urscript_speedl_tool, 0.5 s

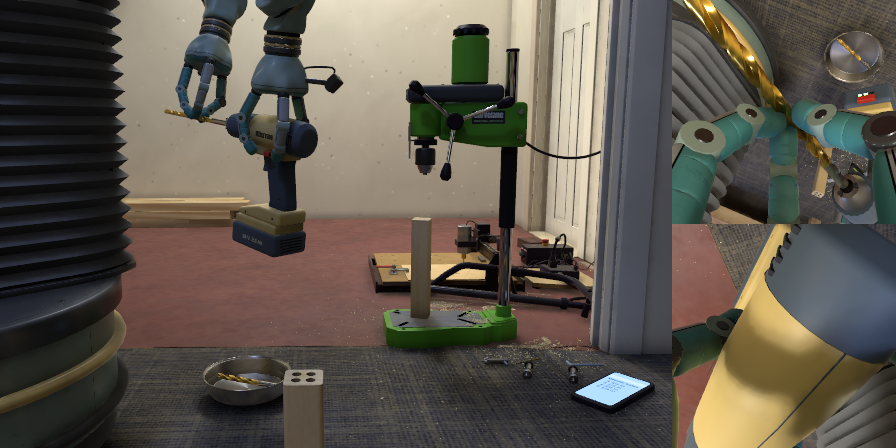R -100 39 1022, -10 99 11, -70 1 -72, 56, tips 0 -30 148, 32 24 147, -30 23 147. L -264 -23 1180, -21 93 -30, 62 36 70, 2, tips 0 14 146, 4 -5 145, -6 -4 144. Camera 458, 0 16 99, 100 1 0

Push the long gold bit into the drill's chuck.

speedl(in_tool([-0.001, 0.001, -0.001, 0.00, 0.00, 0.00]), a=5) # right
rq_move(181) # right
set_thumb([0.000, 0.000, 0.000]) # right
set_index([0.000, 0.000, 0.000]) # right
set_middle([0.000, 0.000, 0.000]) # right
speedl(in_tool([-0.022, 0.000, 0.006, 0.00, 0.00, 0.00]), a=5) # left
rq_move(211) # left
set_thumb([0.000, 0.000, 0.000]) # left
set_index([0.000, 0.000, 0.000]) # left
set_middle([0.000, 0.000, 0.000]) # left
